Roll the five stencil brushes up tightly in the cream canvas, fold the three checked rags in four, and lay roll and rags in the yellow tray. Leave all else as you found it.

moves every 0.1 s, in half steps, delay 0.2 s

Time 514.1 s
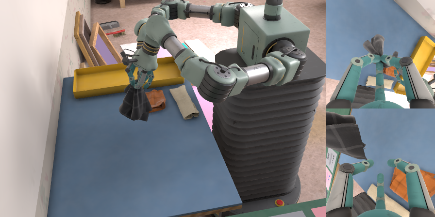C539 R463700543486573434494566575038t500473646i523514647m476514647e500658645 L464671503459591502415461535000t500509643i507495643m496494642e531639450

R529506505480476521500 L528458506502500508500
R530508503480476521500 L528458506502500508500e508490493
R529508502480478521500 L528460506502500508500e506496494
R526508503480482519500 L527464505502500508500e506496494
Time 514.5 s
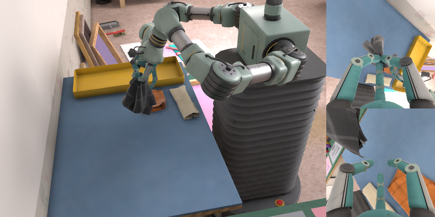C539 R468702543488563423474573564038t500473646i523514647m476514647e504666652 L469664504454589503417456535000t500509643i507495643m496494642e533635448

R523504504483484518500 L523470504503500506500e507492495
R520504502488488514500 L519476503502502505500
R513502501492492511500 L512480502
R510500499494496506500 L508488502
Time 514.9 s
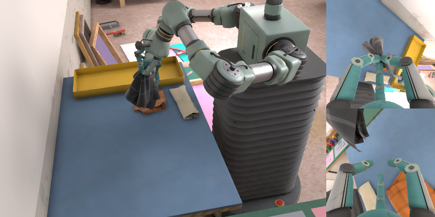C539 R472703544491553416459575552038t500473646i523514647m476514647e507673657 L473658505450586504419452534000t500509643i507496643m496494642e535634446

hold
hold
hold
hold
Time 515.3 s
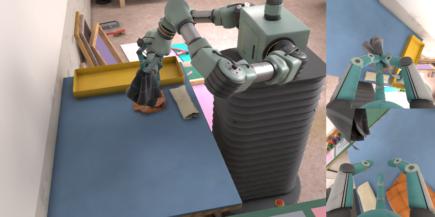C539 R473703543491550414455575548038t500473646i523514647m476514647e509676658 L474657505449586505420451535000t500509643i507496643m496494642e536632446

hold
R504498497 L503496499
L504498497
hold
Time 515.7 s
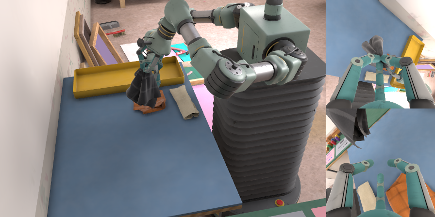C539 R473703543491550414455575548038t500473646i523514647m476514647e509676658 L474657505449586505420451535000t500509643i507496643m496494642e536632446

hold
hold
R503496499
hold
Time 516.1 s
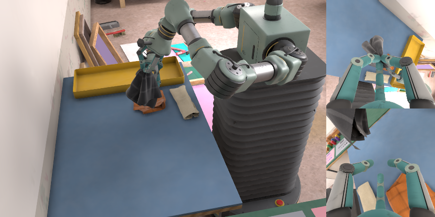C539 R473703543491550414455575548038t500473646i523514647m476514647e509676658 L474657505449586505420451535000t500509643i507496643m496494642e536632446

hold
hold
hold
hold
L502496501
